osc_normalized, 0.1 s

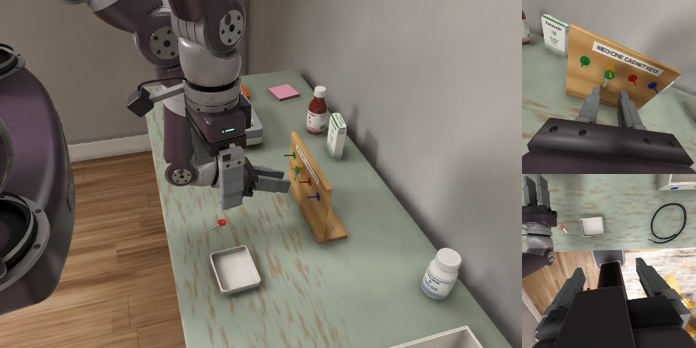R 345 -59 319, 0 0 -100, 0 -100 0, 94. L 554 123 95, 92 -22 -33, -16 -97 20, 33. Camera 186 -512 720, 35 69 -64, 90 -43 2

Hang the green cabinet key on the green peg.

[0.000, 0.000, 0.000, 0.000, 0.000, 0.000, -1.00, 0.038, -0.003, -0.013, 0.000, 0.000, 0.000, 0.29]
